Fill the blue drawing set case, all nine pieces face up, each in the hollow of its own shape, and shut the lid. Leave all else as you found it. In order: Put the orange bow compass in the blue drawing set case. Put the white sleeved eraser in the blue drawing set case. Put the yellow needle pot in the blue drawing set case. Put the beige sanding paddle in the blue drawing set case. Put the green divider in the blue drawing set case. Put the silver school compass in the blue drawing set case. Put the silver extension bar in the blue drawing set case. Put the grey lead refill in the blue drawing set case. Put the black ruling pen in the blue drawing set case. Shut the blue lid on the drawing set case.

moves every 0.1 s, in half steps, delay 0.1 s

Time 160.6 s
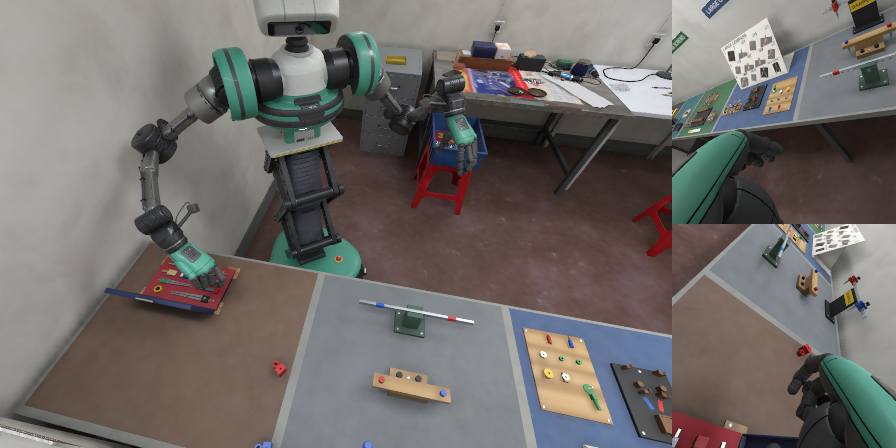C548 R415686361492599489590503456035t515512611i515581612m506543575r490540566l479539559e367635452 L598645443500600500461500592096t515512623i521394624m504394625r487393622l472396602e577654525

R500500500500502500500 B517531429
B516529435
B514525444
B511520455
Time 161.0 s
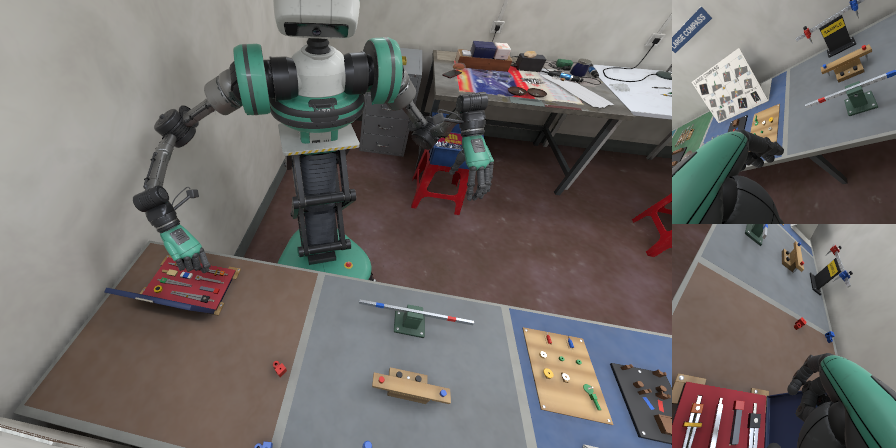C548 R403686375489599491578503438035t515512611i515581612m506543575r490540566l479539559e375635474 L599645417500600500481500598096t515512623i521394624m504394625r487393622l472396602e596654501

B507514468
B503507484
hold
hold
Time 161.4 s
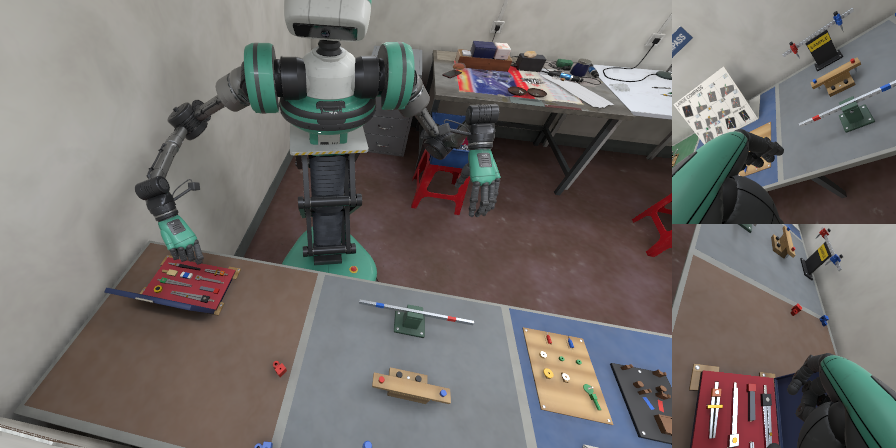C548 R398686382488599492572503430035t515512611i515581612m506543575r490540566l479539559e380635484 L598645403500600500491500600096t515512623i521394624m504394625r487393622l472396602e603654488

hold
hold
hold
R504494485500512500500
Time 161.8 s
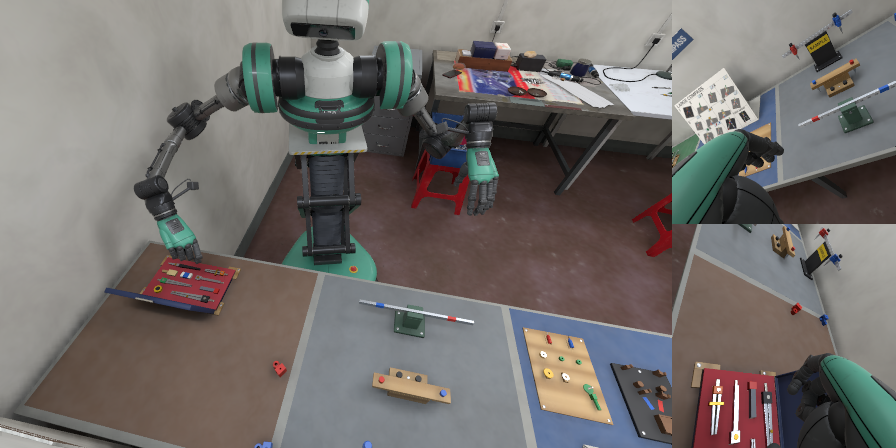C548 R398686382489599492572502430035t515512611i515581612m506543575r490540566l479539559e380635484 L597645404500600500490500600096t515512623i521394624m504394625r487393622l472396602e602654488

R504490471500526500500
R502482454500542500500
R496476442500554500500
R481466431504560498500
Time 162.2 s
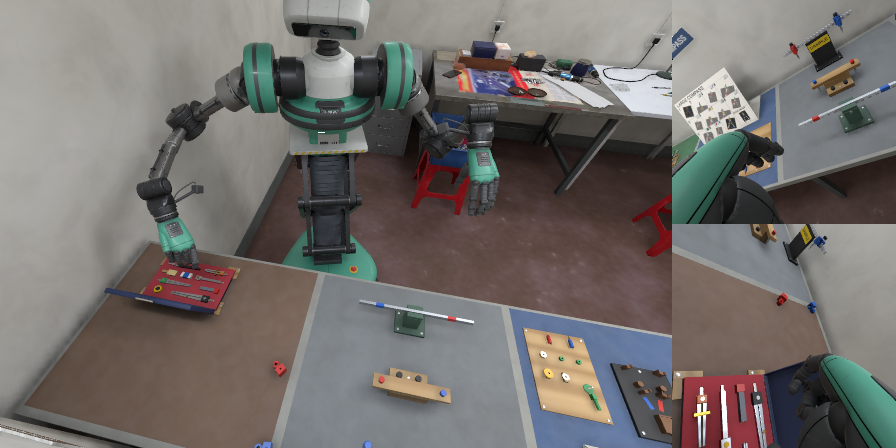C548 R398684376487599495558503419035t515512611i515581612m506543575r490540566l479539559e380635480 L597645404500600500490500600096t515512623i521394624m504394625r487393622l472396602e602654488

R465460426510562497500
R450458420514560495500e529512407
R445462416516556492500e551522391
R449474417518550489500
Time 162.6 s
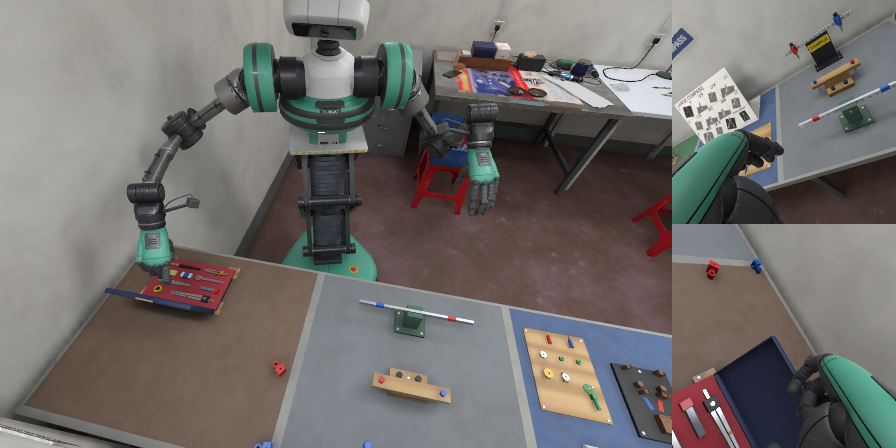C548 R391676361489599507517508402035t515512611i515581612m506543575r490540566l479539559e383635465 L597645404500600500490500600096t515512623i521394624m504394625r487393622l472396602e602654488

R456488422517546488500
R468508443512534491500
R482526467508520496500
R492526487
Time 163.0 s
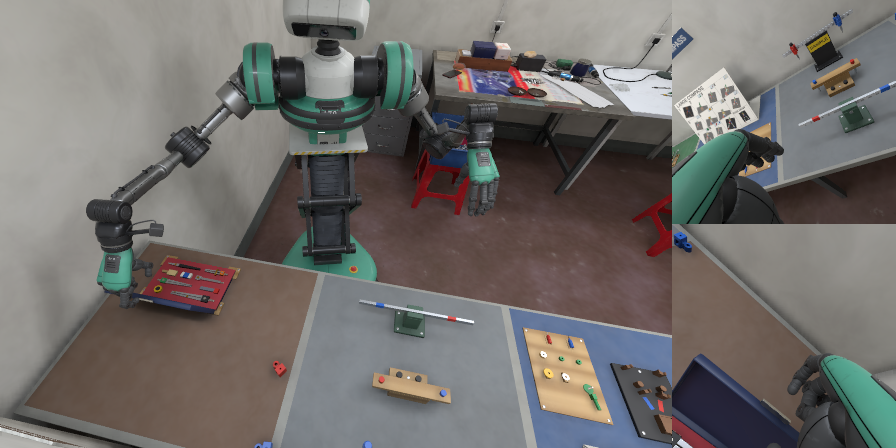C548 R382673346503598520486520403035t515512611i515581612m506543575r490540566l479539559e394633442 L597645404500600500490500600096t515512623i521394624m504394625r487393622l472396602e602654488

R498512496500502500500
hold
hold
R500524510500502500500
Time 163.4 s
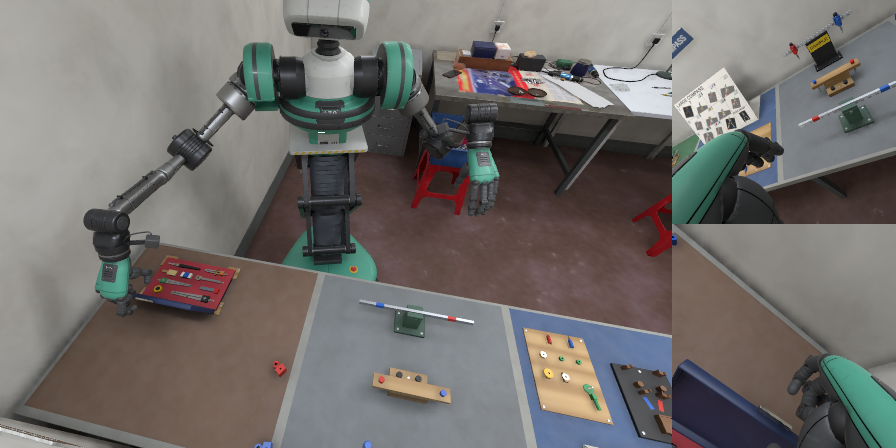C548 R381677344504598522482522404035t515512611i515581612m506543575r490540566l479539559e397633439 L597645404500600500490500600096t515512623i521394624m504394625r487393622l472396602e602654488

R500542523500504500500
R505542544
R510526560500502500500
R515504576
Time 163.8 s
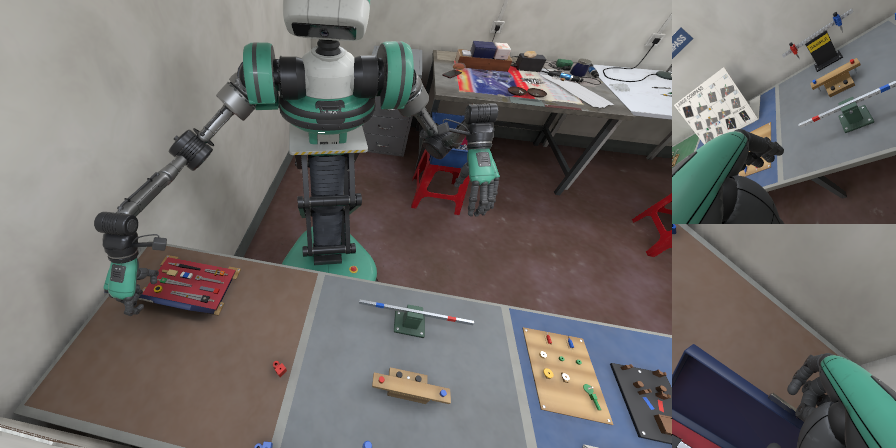C548 R382683349504598521480522404035t515512611i515581612m506543575r490540566l479539559e395637445 L597645404500600500490500600096t515512623i521394624m504394625r487393622l472396602e602654488

R518486583
R518500586
R518522583
R515550576m500501501
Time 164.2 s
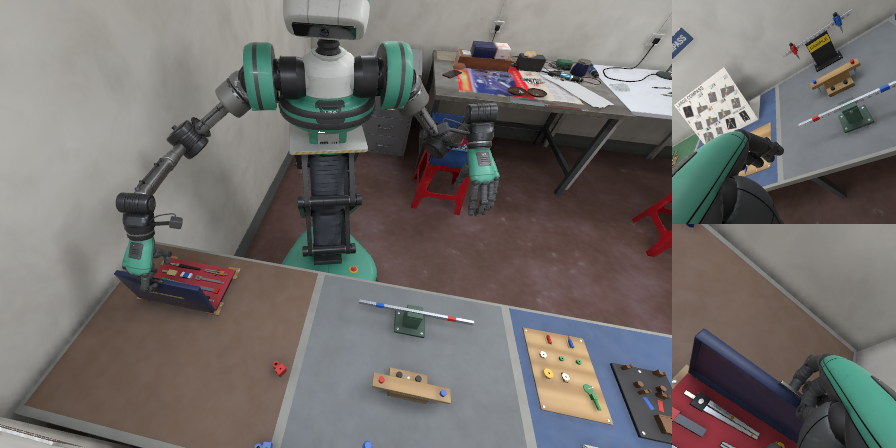C548 R385682365503598520480520404035t515512611i515582612m506543574r490540566l479539559e386638463 L597645404500600500490500600096t515512623i521394624m504394625r487393622l472396602e602654488

R514572565502500497500
R508566549484500501500
R508558543468500506500
R509552542461500508500
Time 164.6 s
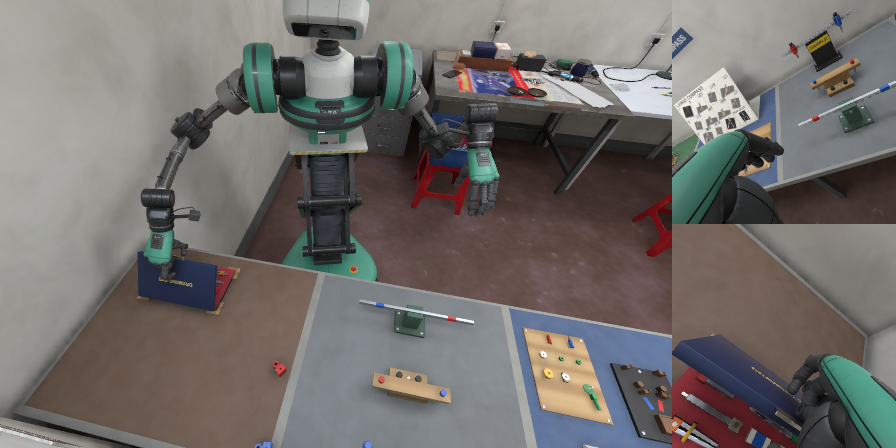C548 R388694379503599516480516403035t515512611i515581612m506544575r490540566l479539559e384640479 L597645404500600500490500600096t515512623i521394624m504394625r487393622l472396602e602654488

R510548540458502509500
R506550535457500510500
R504552528457500510500
R504550521461500508500
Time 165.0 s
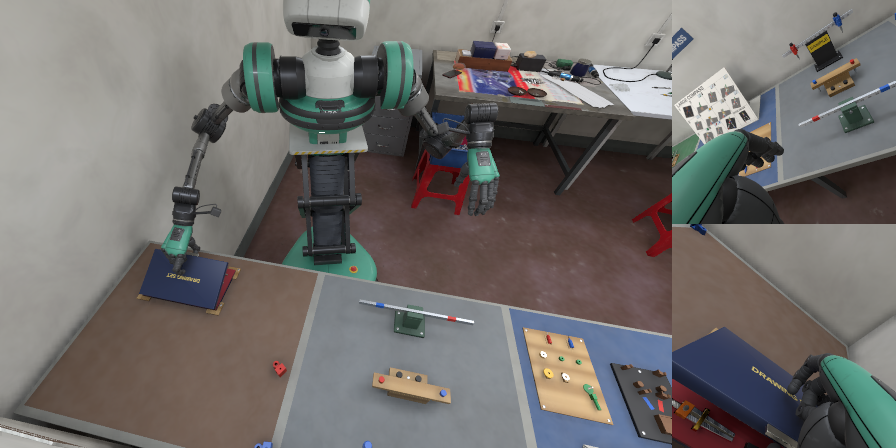C548 R390705386497599485479485403035t515512611i515581612m506544575r490540566l479539559e392649500 L597645404500600500490500600096t515512623i521394624m504394625r487393622l472396602e602654488

R505542516470500507500
R508524526484500505500
R510506540497500500500
R508494543512500497500
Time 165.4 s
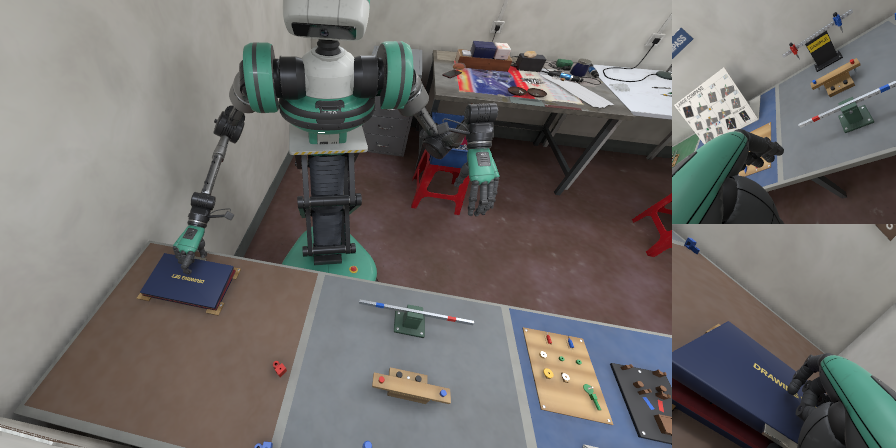C548 R390713390492593465481464409035t515512611i515581612m506544575r490540566l479539559e405655511 L597645404500600500490500600096t515512623i521394624m504394625r487393622l472396602e602654488

R508492539524500495500
R507498530526500495500
R506508525522500494500
R504514515514500495500
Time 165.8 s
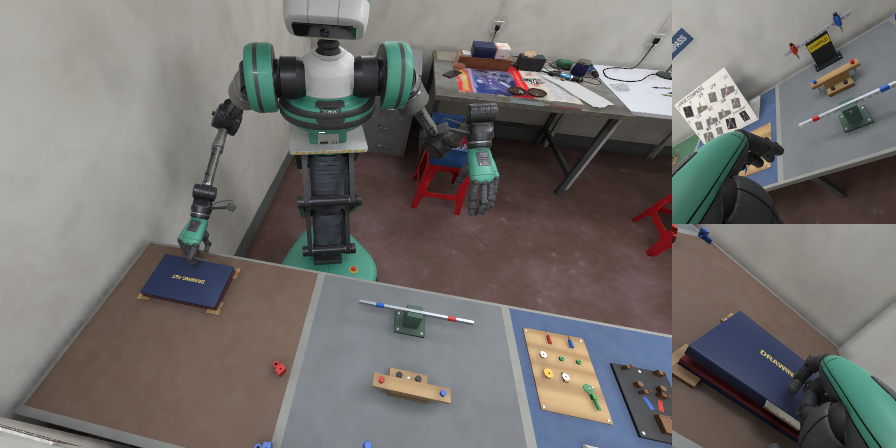C548 R392712399494597477480476405035t515512611i515581612m506544575r490540566l479539559e401650515 L597645404500600500490500600096t515512623i521394624m504394625r487393622l472396602e602654488

R502520507
R500522503
R500526503
R500524503
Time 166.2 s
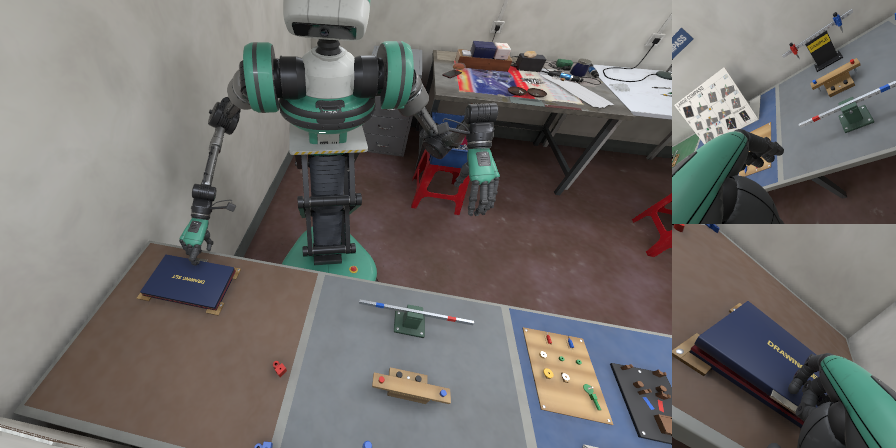C548 R393715401496598481480481404035t515512611i515582611m506544575r490540566l479539559e400649514 L597645404500600500490500600096t515512623i521394624m504394625r487393622l472396602e602654488

hold
hold
R499492502i500500503
R499466504
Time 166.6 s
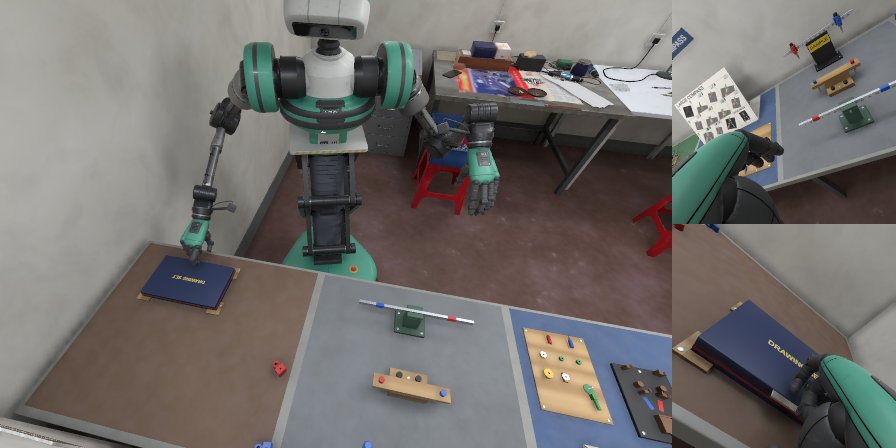C548 R393716401496598481480480404035t515512611i515581610m506544575r490540566l479539559e400650514 L597645404500600500490500600096t515512623i521394624m504394625r487393622l472396602e602654488

R502430511
R505406526i500500499
R510400543
R511406548e506458555
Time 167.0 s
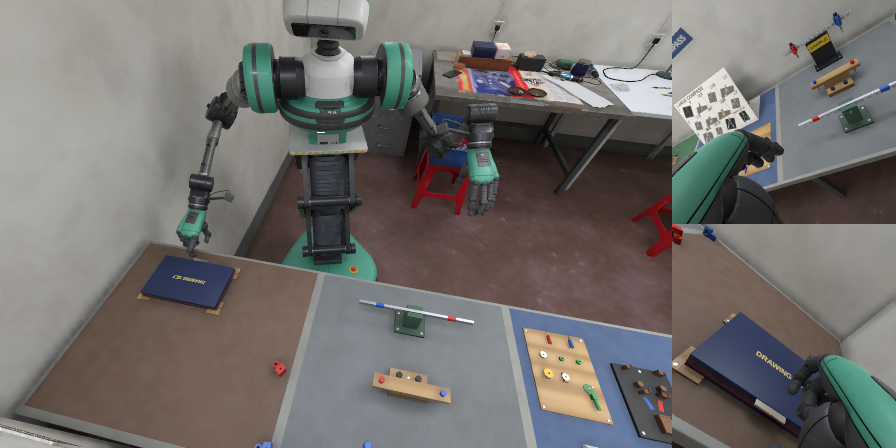C548 R393703404496598483479482404035t515512611i515581613m506544575r490540566l479539559e397644519 L597645404500600500490500600096t515512623i521394624m504394625r487393622l472396602e602654488

R509426542e524480545
R506448529e530498533
R501472516
hold
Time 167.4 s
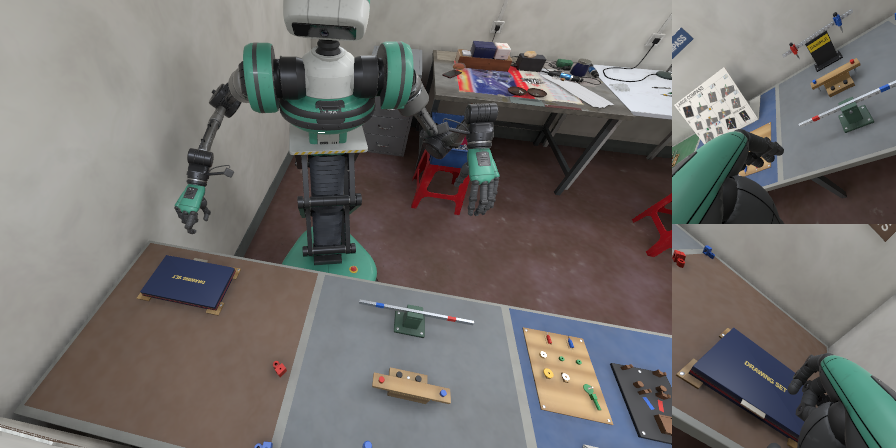C548 R395687412496598483480482404035t515512611i515581612m506544575r490540566l479539559e401639529 L597645404500600500490500600096t515512623i521394624m504394625r487393622l472396602e602654488

R500500500
hold
hold
hold
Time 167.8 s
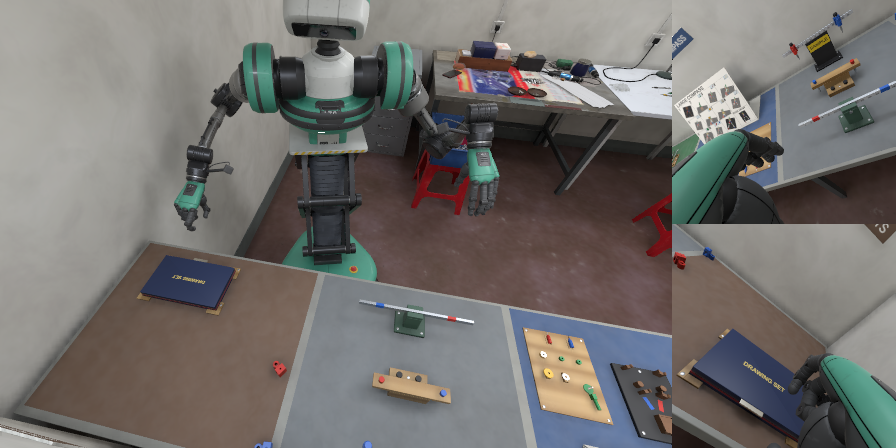C548 R395686413496598483480482404035t515512611i515581612m506544575r490540566l479539559e402639530 L597645404500600500490500600096t515512623i521394624m504394625r487393622l472396602e602654488

hold
hold
hold
hold
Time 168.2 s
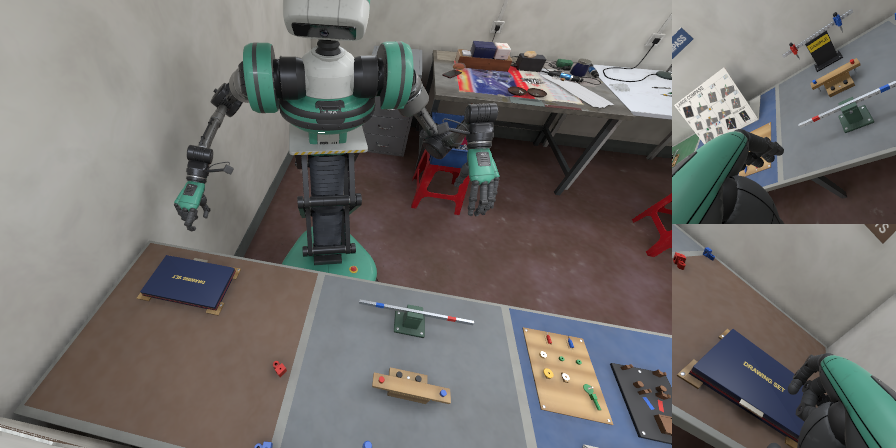C548 R395686413496598483480482404035t515512611i515581612m506544575r490540566l479539559e402639530 L597645404500600500490500600096t515512623i521394624m504394625r487393622l472396602e602654488

done
